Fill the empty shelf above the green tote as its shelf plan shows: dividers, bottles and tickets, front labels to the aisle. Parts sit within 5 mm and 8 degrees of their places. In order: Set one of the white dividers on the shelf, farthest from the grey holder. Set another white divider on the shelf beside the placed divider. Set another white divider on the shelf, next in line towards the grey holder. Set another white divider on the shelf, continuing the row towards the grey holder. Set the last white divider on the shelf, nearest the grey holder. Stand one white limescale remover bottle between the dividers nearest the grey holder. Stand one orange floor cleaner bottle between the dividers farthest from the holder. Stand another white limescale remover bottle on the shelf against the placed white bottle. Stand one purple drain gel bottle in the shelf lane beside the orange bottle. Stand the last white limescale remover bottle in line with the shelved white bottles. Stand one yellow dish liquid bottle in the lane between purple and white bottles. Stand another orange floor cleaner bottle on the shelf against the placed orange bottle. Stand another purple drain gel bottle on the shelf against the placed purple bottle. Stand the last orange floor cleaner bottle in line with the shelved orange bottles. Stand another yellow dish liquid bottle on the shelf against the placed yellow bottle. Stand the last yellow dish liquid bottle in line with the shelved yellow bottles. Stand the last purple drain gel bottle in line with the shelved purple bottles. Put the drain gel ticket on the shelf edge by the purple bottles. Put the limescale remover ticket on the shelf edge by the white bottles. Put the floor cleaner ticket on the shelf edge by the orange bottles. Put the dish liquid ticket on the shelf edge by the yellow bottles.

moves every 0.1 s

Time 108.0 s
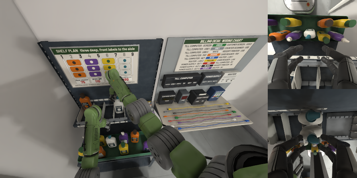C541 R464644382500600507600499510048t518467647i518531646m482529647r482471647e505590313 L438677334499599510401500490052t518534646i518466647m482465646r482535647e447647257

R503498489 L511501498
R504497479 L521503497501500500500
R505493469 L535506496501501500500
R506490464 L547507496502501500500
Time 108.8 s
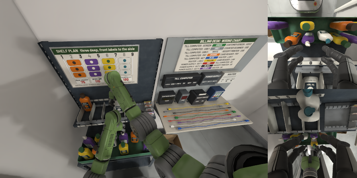C541 R469635365499600510600500510045t518470647i518530646m482530647r482470647e511599299 L471684332498599514400499491052t518534646i518466647m482465646r482535647e454650254

R532457506505500501500 L562511495503501499500
R536453513506500502500e519472500 L562511495503502499500
R538451516506500502500 L562512495
R539451516507500502500 L562512495502501499500
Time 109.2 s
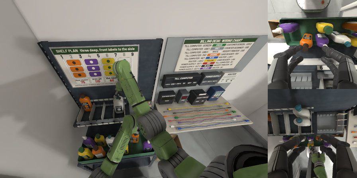C541 R483617369496598518600502510045t518470647i518530646m482530647r482470647e519590297 L496689330498599516400499493052t518534646i518466647m482465646r482535647e461649255

R538451517507500502500 L562512494503501499500
R537452517508500502500 L561513494503502499500
R537451517508500502500 L558516495503502499500
R536453516508500502500 L553518496503501499500
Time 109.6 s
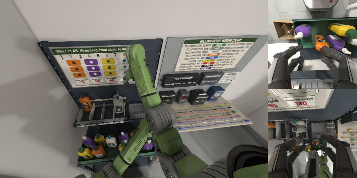C541 R499597377492595529599505510045t518470647i518530646m482530647r482470647e526580299 L521695328498598520400499495052t518534646i518466647m482465646r482535647e471646259

R533456515508500502500 L539520496
R528462512507500501500 L525521497502501499500
R520472509505500501500 L511516499
R511482505503500500500 L503509500
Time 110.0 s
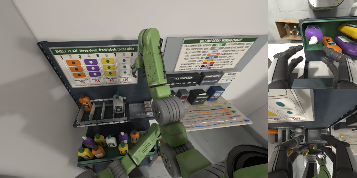C541 R511581383490592538599507511045t518470647i518530646m482530647r482470647e531573302 L534703327498597522400499496052t518534646i518466647m482465646r482535647e477644261

R504491501502500500500 L498504500
R500496499
hold
hold
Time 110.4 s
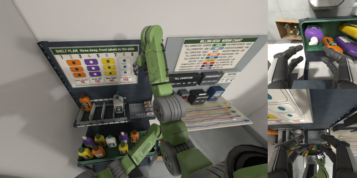C541 R512579384490591539599507511045t518470647i518530646m482530647r482470647e533572303 L534705327499597523400500496052t518534646i518466647m482465646r482535647e478644261

hold
hold
hold
R497499499
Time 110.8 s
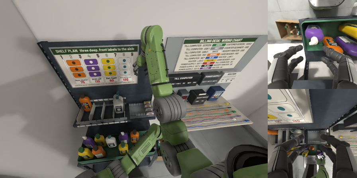C541 R512579384490591539599507511045t518470647i518530646m482530647r482470647e532572303 L534705327499597523400500496052t518534646i518466647m482465646r482535647e477644261

R496499499
R497499498
hold
hold
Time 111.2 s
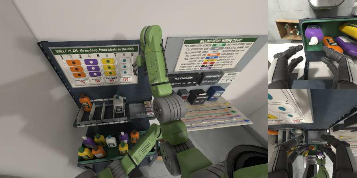C541 R512579384490591539599506511045t518470647i518530646m482530647r482470647e532572303 L534704327499597523400500496052t518534646i518466647m482465646r482535647e477644261

L499501499i500501500r500499500
L499508499500499500500t500495500i500505500m500505500r500495500
L499517499
L499522500i500505500m500505500r500495500
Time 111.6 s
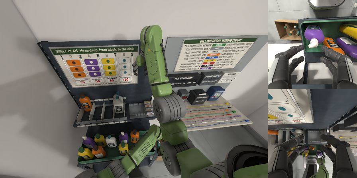C541 R512579384490591539599506511045t518470647i518530646m482530647r482470647e532572303 L534709327498597522400499495044t518530646i518469647m482469647r482531647e478644261

L498523500t500496500i500506500m500505500r500495500
L497518499t500496500i500506500m500505500r500495500
L496512498t500496500i500506500m500505500r500495500e497505499
L496505499t500496500i500506500m500505500r500495500
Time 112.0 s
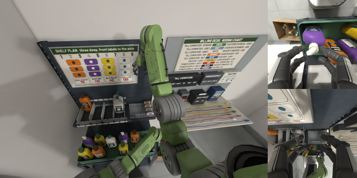C541 R512578384490591539599507511045t518470647i518530646m482530647r482470647e532571303 L533716327498597522400499495033t518525646i518476647m482475646r482525647e477644261

Lt500496500i500506500m500505500r500495500
L498498499t500496500i500506500m500505500r500495500
Lt500496500i500506500m500505500r500495500
L499500499t500496500i500501499m500505500r500495500
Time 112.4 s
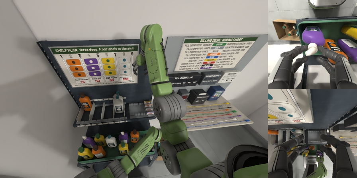C541 R512578384490591539599507511045t518470647i518530646m482530647r482470647e532571303 L532716327499597522400500495024t518521646i518481648m482481646r482519647e477644261

Lt500501500i500501499m500505500r500495500
Lt500501500m500505500r500495500
Lm500505500r500495500
Li500501500m500505500r500495500
